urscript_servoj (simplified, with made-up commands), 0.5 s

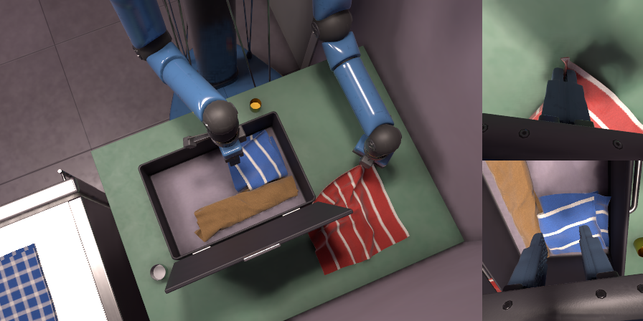R joints -15 -6 123 0 -109 -76, 400 -128 187, 14 3 -99, -99 -2 -14, 40. L joints 2 15 72 -3 -87 -56, 528 246 42, 1 5 -100, 81 58 4, 2. Torso joints 774. Base. Camera 674 -210 1339, -21 8 -97, 37 93 0
right: servoj([-0.2702, -0.0979, 2.1530, -0.0039, -1.9098, -1.3203])
right: rq_move(148)
left: servoj([0.0430, 0.2662, 1.2561, -0.0497, -1.5099, -0.9855])
left: rq_move(249)
set_torso([0.774])
set_base([0.000, 0.000, 0.0000])

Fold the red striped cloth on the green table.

left: servoj([0.1117, 0.1910, 1.3567, -0.1001, -1.5524, -1.1164])
left: rq_move(254)
set_base([0.000, 0.000, 0.0001])
